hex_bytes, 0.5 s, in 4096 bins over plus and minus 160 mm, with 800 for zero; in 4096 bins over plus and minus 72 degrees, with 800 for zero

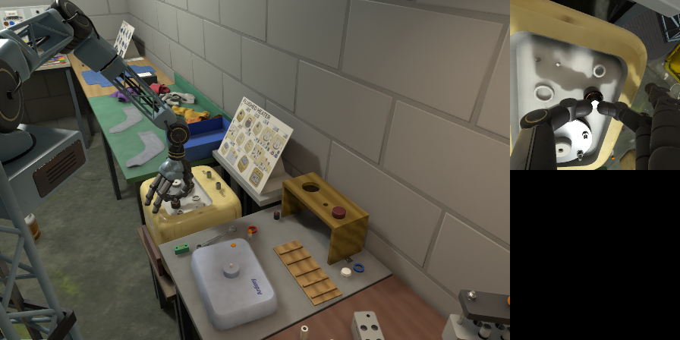R -306 845 1174, -13 99 -11, -76 -17 -63, 6, tips 0 -16 158, 30 95 177, 0 13 159, -30 95 176. Camera 878, 0 52 85, 100 0 0

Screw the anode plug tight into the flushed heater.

8017E58058037F9827FFF800800800800800800800800800800800800
